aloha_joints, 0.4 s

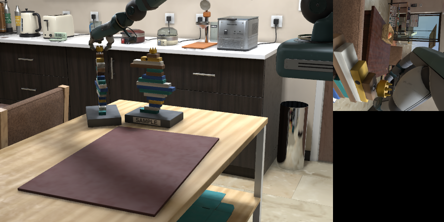R joints 2 61 61 -2 -55, 878 -54 294, 49 -51 -71, 78 62 8, 20, tips 15 22 124, 15 72 126, 6 43 74. Torso joints 787. Base. Camera -121 1377 526, 43 -86 -27, -90 -44 -1
[0.043, 1.072, 1.064, -0.027, -0.961, 0.21, 0.015, 0.022, 0.124, 0.015, 0.072, 0.126, 0.006, 0.043, 0.074, 0.787, 0.000, 0.000, 0.000]

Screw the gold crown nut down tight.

[0.044, 1.073, 1.062, -0.026, -0.960, 0.16, 0.015, 0.026, 0.125, 0.014, 0.066, 0.126, 0.006, 0.043, 0.074, 0.787, 0.000, 0.000, 0.000]
